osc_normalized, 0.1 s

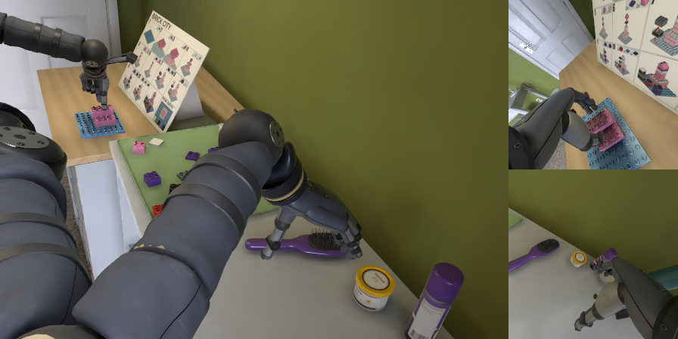R 370 -449 1051, 0 0 -100, 88 -48 0, 96, tips 15 -12 123, 21 106 124, 4 106 125, -13 107 122, -28 104 102. L 537 479 869, 1 1 -100, -37 -93 -1, 43, tips 15 -17 124, 24 -76 125, 6 -76 125, -10 -41 63, -22 -40 57. Base. Camera -37 -701 1492, 62 56 -56, 71 -70 9

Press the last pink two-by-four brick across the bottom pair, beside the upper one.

[0.000, 0.000, 0.000, 0.000, 0.000, 0.000, -1.00, 0.000, 0.000, 0.000, 0.000, 0.000, 0.000, 0.000, 0.000, 0.000, 0.000, 0.000, 0.000, 0.000, 0.000, 0.000, 0.023, -0.123, 0.054, -0.004, 0.006, -0.054, -0.51, 0.000, 0.013, 0.000, 0.000, -0.013, 0.001, 0.000, -0.016, 0.000, 0.000, 0.000, 0.000, 0.000, 0.000, 0.000, 0.000, 0.000, 0.000]
